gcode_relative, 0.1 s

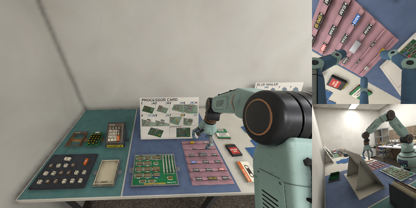R 505 -91 120, -1 1 -100, 99 11 -1, 78, tips 0 -49 146, 40 23 146, -40 23 146. Base. Camera 63 207 690, 83 -3 -56, -4 -100 0

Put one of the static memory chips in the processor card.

G91 G1 X2.5 Y-4.1 Z-3.2 A-0.2 B-0.1 C-2.0 S84.0
